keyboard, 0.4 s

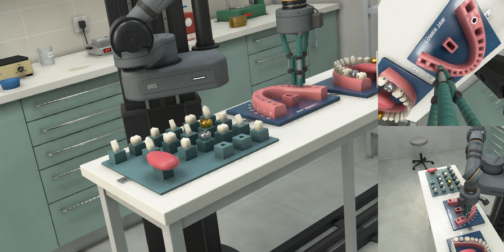R 255 363 1320, -1 100 0, -85 -1 -53, 11. Base. Camera 390, -5 32 94, 99 14 0

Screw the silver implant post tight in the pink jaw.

> k1 e46 x3
